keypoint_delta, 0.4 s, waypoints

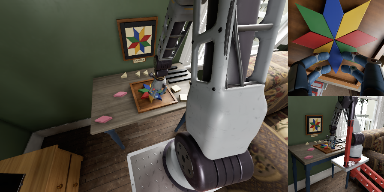R 92 510 443, 0 100 0, 78 0 63, 26, tips 18 -22 131, 18 20 132, -18 19 131, -18 -21 131. Camera 541, 0 76 64, 100 0 0

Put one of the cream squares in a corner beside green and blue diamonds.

R540478519491500482508500520t500490502i500512501m500513501r500488501
